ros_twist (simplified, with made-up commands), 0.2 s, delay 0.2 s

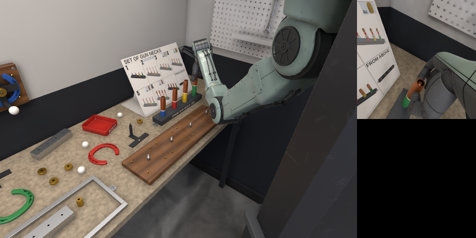R 807 44 130, 16 19 -97, 76 -65 0, 8, tips 22 36 129, 24 74 131, 8 52 83, -13 48 74. Base. Camera -289 299 644, 81 -13 -57, -12 -99 5

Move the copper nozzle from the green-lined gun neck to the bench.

twist: {linear: {x: 0.002, y: 0.001, z: 0.138}, angular: {x: 0.00, y: 0.00, z: 0.00}}
gripper: {position: 0.000}
thumb: {thumb_x: 0.000, thumb_y: 0.000, thumb_z: 0.000}
index: {index_x: 0.000, index_y: 0.000, index_z: 0.000}
middle: {middle_x: 0.000, middle_y: 0.000, middle_z: -0.007}
ring: {ring_x: 0.000, ring_y: 0.003, ring_z: -0.007}
cmd_vel: {linear: {x: 0.000, y: 0.000}, angular: {z: 0.00}}
